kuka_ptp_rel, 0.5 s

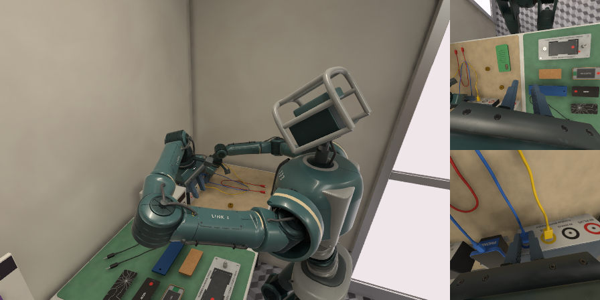R joints 73 37 -80 80 66 -67 30, 609 -198 58, 36 10 -93, -24 97 0, 16. L joints 119 50 -99 109 -52 89 -123, 372 158 288, -17 -25 -95, 2 97 -26, 28. Torso joints 423. Base. Camera -66 693 775, 48 -76 -43, -84 -54 3

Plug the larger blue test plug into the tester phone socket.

R: PTP_REL {A1 -0.12, A2 -0.60, A3 0.10, A4 -0.99, A5 -0.34, A6 0.55, A7 -0.39}
R: GRIP(0.0)
L: PTP_REL {A1 -0.12, A2 -0.08, A3 -0.05, A4 -0.26, A5 -0.03, A6 0.03, A7 -0.19}
